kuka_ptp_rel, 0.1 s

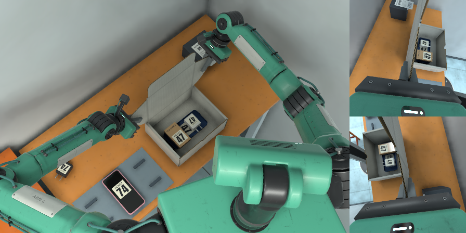R joints 45 20 -36 57 65 -92 -94, 679 -197 180, -17 44 -88, 94 35 0, 2. L joints 62 42 -101 98 68 -23 -6, 565 87 172, 27 -62 -74, -92 -40 0, 2. Torso joints 931. Base. Camera -76 240 1629, 38 -17 -91, -34 -94 4

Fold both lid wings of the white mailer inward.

R: PTP_REL {A1 -1.93, A2 0.84, A3 1.15, A4 3.18, A5 -0.60, A6 1.46, A7 5.22}
R: GRIP(0.0)
L: PTP_REL {A1 -4.32, A2 0.21, A3 4.77, A4 1.92, A5 -9.28, A6 -3.60, A7 9.32}
L: GRIP(0.0)
